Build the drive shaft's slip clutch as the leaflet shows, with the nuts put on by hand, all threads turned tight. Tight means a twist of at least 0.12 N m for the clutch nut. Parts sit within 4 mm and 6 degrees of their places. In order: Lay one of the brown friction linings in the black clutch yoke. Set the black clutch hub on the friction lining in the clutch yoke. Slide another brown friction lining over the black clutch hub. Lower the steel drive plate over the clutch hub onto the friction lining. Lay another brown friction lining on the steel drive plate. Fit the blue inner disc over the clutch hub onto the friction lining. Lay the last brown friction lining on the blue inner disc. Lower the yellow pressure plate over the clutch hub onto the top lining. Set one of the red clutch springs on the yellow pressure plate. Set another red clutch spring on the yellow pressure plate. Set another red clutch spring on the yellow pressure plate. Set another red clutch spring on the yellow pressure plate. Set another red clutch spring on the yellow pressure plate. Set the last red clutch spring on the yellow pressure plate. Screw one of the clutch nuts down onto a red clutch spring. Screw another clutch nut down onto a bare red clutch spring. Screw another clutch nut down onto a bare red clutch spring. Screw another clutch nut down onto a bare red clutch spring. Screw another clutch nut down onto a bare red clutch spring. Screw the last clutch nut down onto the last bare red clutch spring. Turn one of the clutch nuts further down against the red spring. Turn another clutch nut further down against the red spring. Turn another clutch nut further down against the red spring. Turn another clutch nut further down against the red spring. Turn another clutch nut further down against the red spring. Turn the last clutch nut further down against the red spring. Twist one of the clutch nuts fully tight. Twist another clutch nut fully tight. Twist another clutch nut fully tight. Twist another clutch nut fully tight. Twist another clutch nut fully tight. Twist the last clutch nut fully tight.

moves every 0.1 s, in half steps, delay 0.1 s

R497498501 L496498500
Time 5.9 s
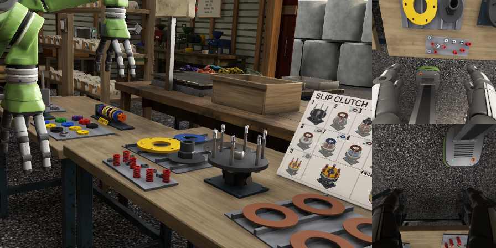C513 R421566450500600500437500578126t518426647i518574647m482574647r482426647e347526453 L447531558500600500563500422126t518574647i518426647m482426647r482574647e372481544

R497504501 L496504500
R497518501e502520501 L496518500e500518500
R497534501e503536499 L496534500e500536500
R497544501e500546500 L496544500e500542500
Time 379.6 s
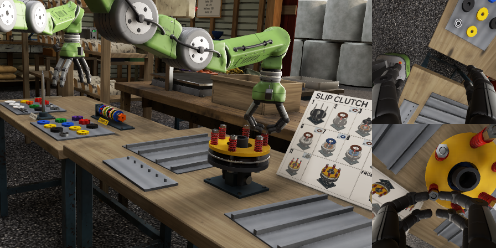C513 R561568538500600500408500539014t518485630i518515630m482511629r482488629e500509490 L392553646500600500546500589126t519574647i518426647m482426646r482574647e377495569

R512498486500616500500
R509498484500616500500
R505500482500616500500
R502500480500616500500
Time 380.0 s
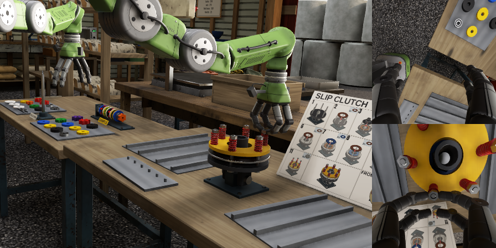C513 R563568536499600500470500595015t518484631i518515631m482512630r482487630e502510489 L392553646500600500546500589126t519574647i518426647m482426646r482574647e377495569

R497500480498616499500
R495500481498618499500
R491498483501618498500
R487498486501616498500
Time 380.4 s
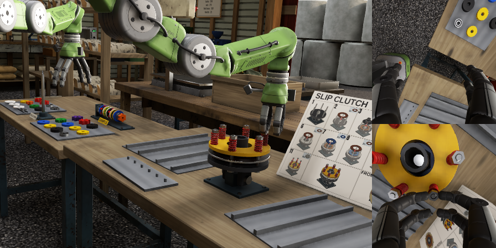C513 R563568532500600500554500584015t518484631i518515631m482512630r482487630e500514487 L392553646500600500546500589126t519574647i518426647m482426646r482574647e377495569

R485500487500616500500
R483500490500608500500
R490498494500568500500
hold
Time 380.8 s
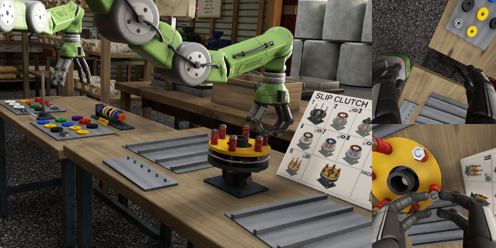C513 R560568530500600500596500528015t518485631i518515631m482512630r482487630e498517485 L392553646500600500546500589126t519574647i518426647m482426646r482574647e377495569

R498498499
R498500499500500500500
Ri499498499
Ri499498499
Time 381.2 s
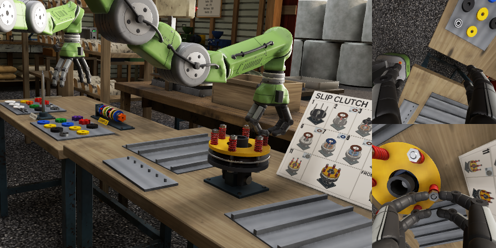C513 R560568530500600500596500526015t518485631i518515631m482512630r482487630e498517485 L392553646500600500546500589126t519574647i518426647m482426646r482574647e377495569

R498498499500498500500i500499499
R499498497500492500500t500501500i500499500
R501498498500480500500t500499500i500501500
R505498503500446500500t500498500i500501500m500502500r500498500
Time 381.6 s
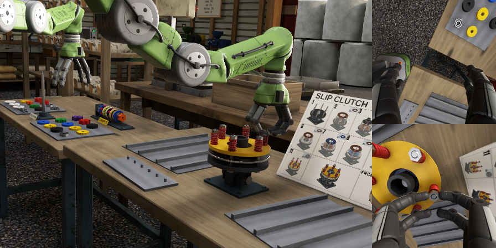C513 R560568530500600500594500533015t518485631i518516631m482512630r482487630e498517485 L392553646500600500546500589126t519574647i518426647m482426646r482574647e377495569

R510498506500410500500t500497500i500502500m500503500r500497500
R511498509500394500500t500497500i500503500m500504500r500496500
R510498510500390500500t500496500i500504500m500504500r500496500
R506498513500390500500t500498500i500503500m500504500
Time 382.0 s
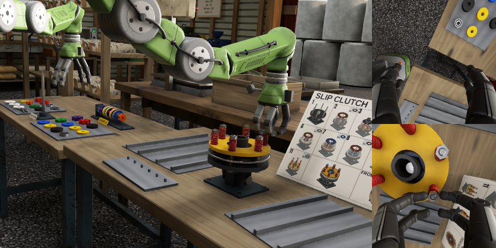C513 R563568532500600500547501588022t518481631i518519631m482516630r482483630e501513487 L392553646500600500546500589126t519574647i518426647m482426646r482574647e377495569

R502498513500388500500i500501500r500498501
R499498513500390500500m500503501r500498501
R495498513500390500500
R492498514502390501500
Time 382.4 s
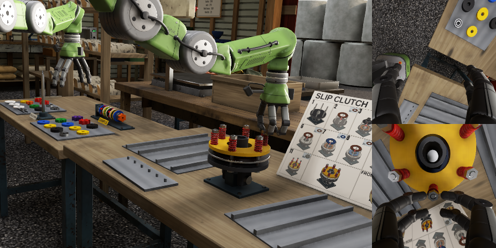C513 R563568536500600499467501594024t518480631i518520631m482519630r482481631e502510489 L392553646500600500546500589126t519574647i518426647m482426646r482574647e377495569

R489498512502390501500
R486496508501390498500
R483498506500390500500
R482498504500390500500
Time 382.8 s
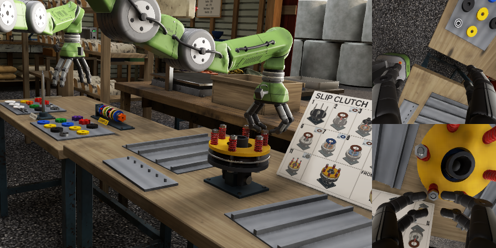C513 R561568539500600500408500539024t518480631i518520631m482520631r482481631e500509490 L392553646500600500546500589126t519574647i518426647m482426646r482574647e377495569

R482498499500388500500
R481500496500388500500
R482498495500390500500
R484498491500390500500
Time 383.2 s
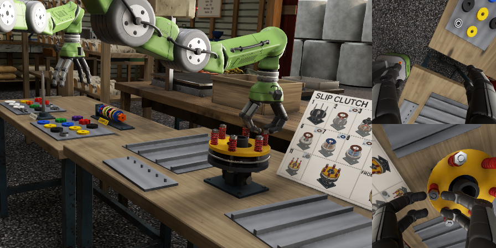C513 R557568539500600500409500458024t518480631i518520631m482520631r482481631e497510489 L392553646500600500546500589126t519574647i518426647m482426646r482574647e377495569

R485498487500390500500
R487500483499390502500
R491498483499390502500
R495498481500388500500
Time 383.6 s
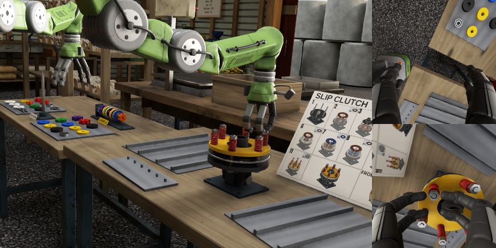C513 R555568536500600499469499405024t518480631i518520631m482520631r482481631e495510487 L392553646500600500546500589126t519574647i518426647m482426646r482574647e377495569

R497498480500388500500
R501500482500390500500
R505498482500390500500
R508498482499390502500
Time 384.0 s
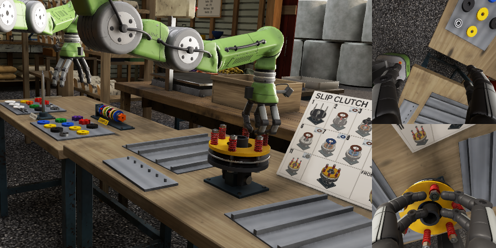C513 R555568532500600500549500413024t518480631i518520631m482520631r482481631e494509484 L392553646500600500546500589126t519574647i518426647m482426646r482574647e377495569

R508500486499396502500
R505498491500434500500
hold
R499498497
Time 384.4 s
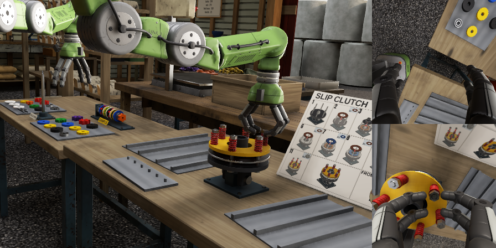C513 R556568531500600499585500447024t518480631i518520631m482520631r482481631e494506484 L392553646500600500546500589126t519574647i518426647m482426646r482574647e377495569

hold
Rt500504500i500497500m500497500r500503500
Rt500506500i500495500m500495500r500505500
R499498497500502500500i500495500r500505500
R497498498500508500500t500502498i500496498m500496498r500504498
